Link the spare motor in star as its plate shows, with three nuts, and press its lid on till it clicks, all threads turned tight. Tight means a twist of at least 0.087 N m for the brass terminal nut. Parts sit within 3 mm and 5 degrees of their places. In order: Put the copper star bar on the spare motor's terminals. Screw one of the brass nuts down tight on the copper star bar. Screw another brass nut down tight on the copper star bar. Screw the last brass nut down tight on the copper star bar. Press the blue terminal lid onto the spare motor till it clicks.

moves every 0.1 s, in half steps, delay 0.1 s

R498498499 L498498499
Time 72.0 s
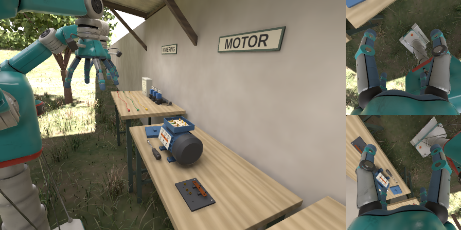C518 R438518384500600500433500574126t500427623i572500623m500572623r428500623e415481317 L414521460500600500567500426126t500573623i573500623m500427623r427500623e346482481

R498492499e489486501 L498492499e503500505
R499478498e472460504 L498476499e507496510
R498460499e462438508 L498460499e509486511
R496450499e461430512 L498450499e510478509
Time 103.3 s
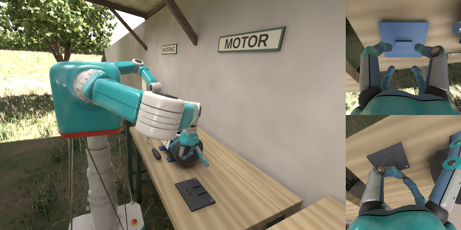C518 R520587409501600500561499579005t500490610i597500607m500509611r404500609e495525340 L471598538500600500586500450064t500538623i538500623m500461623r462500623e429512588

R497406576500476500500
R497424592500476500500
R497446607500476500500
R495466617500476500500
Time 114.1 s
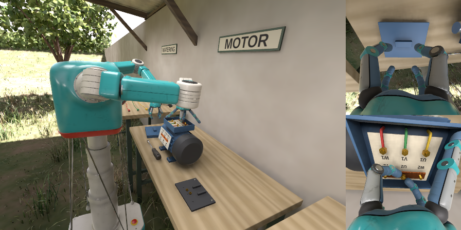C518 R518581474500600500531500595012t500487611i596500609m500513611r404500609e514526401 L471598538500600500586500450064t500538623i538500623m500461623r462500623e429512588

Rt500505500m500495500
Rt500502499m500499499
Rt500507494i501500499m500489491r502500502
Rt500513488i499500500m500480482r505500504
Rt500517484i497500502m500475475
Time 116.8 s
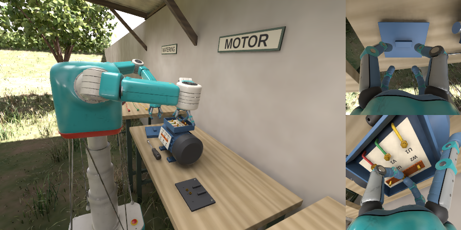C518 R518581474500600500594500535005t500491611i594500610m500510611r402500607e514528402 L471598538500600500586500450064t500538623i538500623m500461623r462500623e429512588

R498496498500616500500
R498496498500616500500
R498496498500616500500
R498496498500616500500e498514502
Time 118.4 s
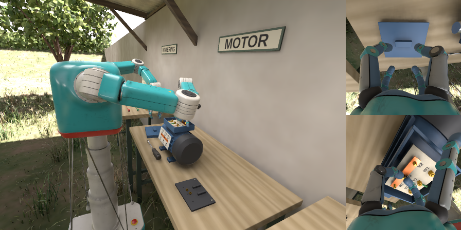C518 R518581474500600500400500499005t500491611i594500610m500510611r402500606e512537402 L471598538500600500586500450064t500538623i538500623m500461623r462500623e429512588

R498496500500602500500
R498496500500586500500i506500494e502492498
R498496500500564500500
R498496500500540500500
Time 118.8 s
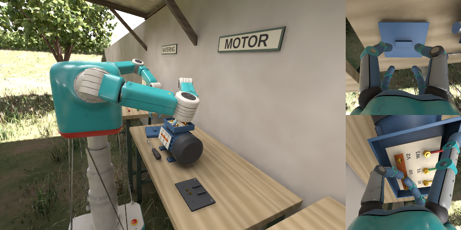C518 R518581473500600500424500564005t500491611i596500609m500510611r402500607e513537402 L471598538500600500586500450064t500538623i538500623m500461623r462500623e429512588

R498496500500520500500
hold
Ri502500498
hold
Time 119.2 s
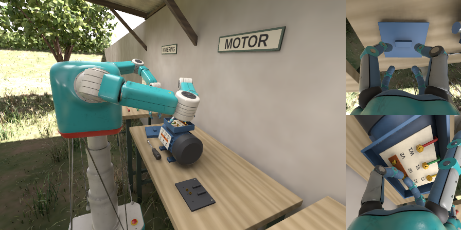C518 R518581473500600500433500574004t500491611i600500604m500510611r402500607e512537402 L471598538500600500586500450064t500538623i538500623m500461623r462500623e429512588

hold
hold
R498494500
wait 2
R498492500t500509493i499500500m500485489
R498492500500498500500t500500499i500500501m500499500
R498490500500484500500t500498500m500501500
R498490500500464500500t500497500i502500498m500503500
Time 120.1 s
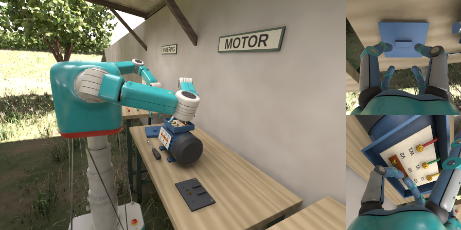C518 R518580474500600500429499571005t500491611i598500606m500509612r402500607e513537402 L471598538500600500586500450064t500538623i538500623m500461623r462500623e429512588

R498492500500430498500t500496500m500505500
R500494500500402498500i501500500m500504500r501500501
R498496498500392500500i499500501
R498498498500388500500t500499500i497500503
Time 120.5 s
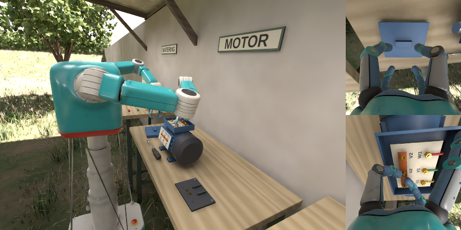C518 R518579474500600500403500523012t500487611i600500605m500513612r402500607e513534402 L471598538500600500586500450064t500538623i538500623m500461623r462500623e429512588

R498498500500388500500r501500501
R498498500500388500500r501500501
R498496500500388498500i502500498
R498496498502388498500
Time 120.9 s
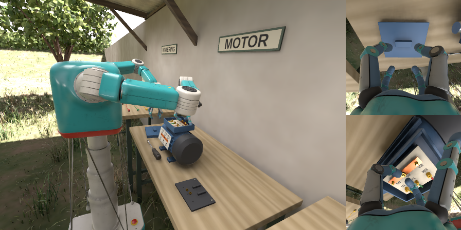C518 R518579474499600500418499443014t500487611i595500610m500514612r403500608e514531402 L471598538500600500586500450064t500538623i538500623m500461623r462500623e429512588

R498498498500386500500
R498498500500386500500
R498496502500388500500i502500498
R498496500500388500500
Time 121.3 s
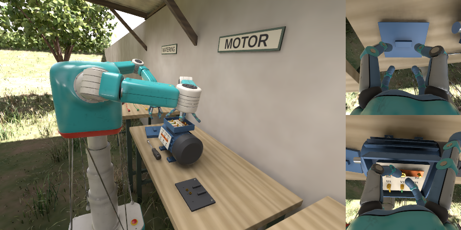C518 R518579474500600499489499401014t500487611i595500609m500514612r404500608e514529402 L471598538500600500586500450064t500538623i538500623m500461623r462500623e429512588

R498498498502388500500
R498498498502388498500
R498496500500388498500
R498496500500388500500
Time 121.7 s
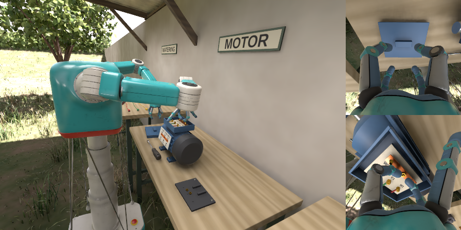C518 R518579473500600500567500426014t500487611i595500610m500514612r404500608e514528402 L471598538500600500586500450064t500538623i538500623m500461623r462500623e429512588

R498498500500388500500
R498498500500388500500
R498496500500388500500
R498496500500388500500
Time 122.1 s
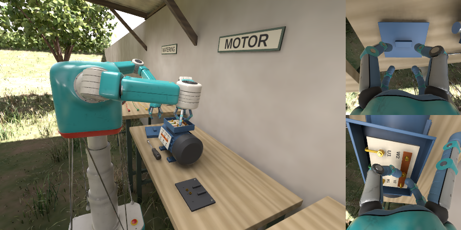C518 R518579474500600500599500512014t500487611i595500610m500514612r404500608e514526402 L471598538500600500586500450064t500538623i538500623m500461623r462500623e429512588

R498498498500388498500
R498500498502386498500
R500502500500388500500
R500504500500396500500
